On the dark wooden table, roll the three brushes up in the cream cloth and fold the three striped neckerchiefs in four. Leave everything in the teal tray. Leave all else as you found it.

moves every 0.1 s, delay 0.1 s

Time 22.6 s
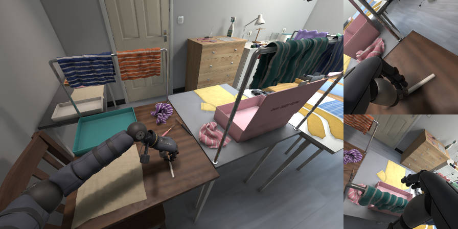C540 R581496337500600500484500599096t515488623i521606624m504606625r487607622l472604602e615509272 L497637334505600501402505481000t515461624i521447625m504446625r487449622l473447609e410604283 E491540

L499497500t501495498i500504498m500502499
Lt501491497i499506498m500502499
Lt501490497i499506498
Lt500496499i499503499m500501500
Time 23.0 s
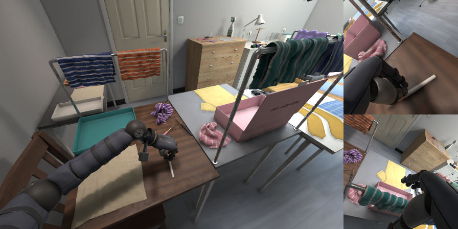C540 R581496337500600500484500599096t515488623i521606624m504606625r487607622l472604602e615509272 L497635334505600501402505481000t515458624i521449626m504449625r487450621l473447609e410603283 E491540

Lt500501501i500497501m500501499
Lt500516503i500480503m501509488r501506494l501503499
Lt499535503i500467503m502513469r503516477l507512489
Lt500541501i497453498m502509461r503514457l510518469
Lt502532498i496465495m501498465r501504455l505511457
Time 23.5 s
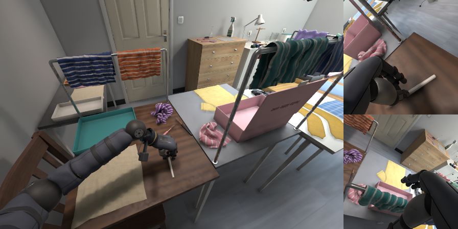C540 R581496337500600500484500599096t515488623i521606624m504606625r487607622l472604602e615509272 L497635334505600501402505481013t514472627i521430629m505459610r489457613l475451607e410603283 E491540

Lt501525496i495479495r500496472l500501467
Ll499497483
Lm500499497
Lr500499499l500500498
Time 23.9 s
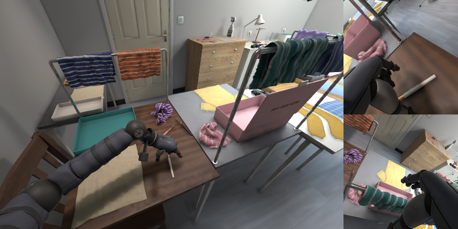C540 R581496337500600500484500599096t515488623i521606624m504606625r487607622l472604602e615509272 L497635334505600501402505481067t515509624i516397625m506457576r491462569l479462564e410603283 E491540

Lt500495501i499503501r499498497l500499497
L500501500t500491501i499505501
L500504500500500501500t500489501i500507501
L501506501500500502500t500488499i500512499l500500499
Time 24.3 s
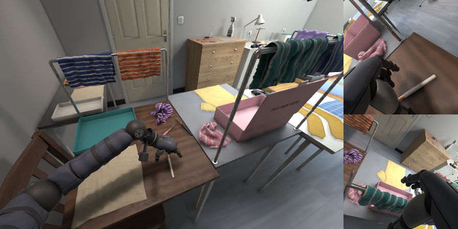C540 R581496337500600500484500599096t515488623i521606624m504606625r487607622l472604602e615509272 L497635334505600501402505481062t515505624i515400625m506457574r490460566l479461560e410603283 E491540

L501505501499500502500t500488493i500511495
L501505500499500502500t500486485i500511490
L500505500500500502500t501489484i501512483
L500505501t501490489i501511487
